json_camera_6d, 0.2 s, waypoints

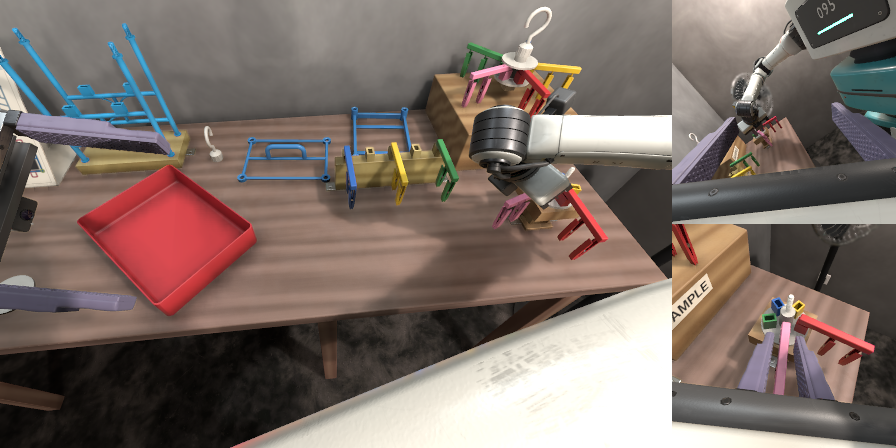R 375 -63 568, 67 17 72, 41 73 -55, 28. L -173 -5 264, 100 9 2, -9 97 -22, 128. Base. Head -20 53. Camera 532, 0 -60 -80
{"right": {"position": [0.375, -0.063, 0.568], "rotation": [0.616, -0.663, -0.425, 0.407, 0.730, -0.549], "gripper": 0.028}, "left": {"position": [-0.173, -0.005, 0.264], "rotation": [0.038, -0.222, -0.974, -0.087, 0.970, -0.225], "gripper": 0.128}, "base": [0.000, 0.000, 0.000], "head": [-0.343, 0.926]}

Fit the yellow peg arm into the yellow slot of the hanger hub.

{"right": {"position": [0.373, -0.082, 0.545], "rotation": [0.620, -0.664, -0.417, 0.413, 0.729, -0.547], "gripper": 0.028}, "left": {"position": [-0.174, -0.005, 0.263], "rotation": [0.036, -0.221, -0.974, -0.089, 0.971, -0.224], "gripper": 0.128}, "base": [0.000, 0.000, 0.001], "head": [-0.343, 0.926]}
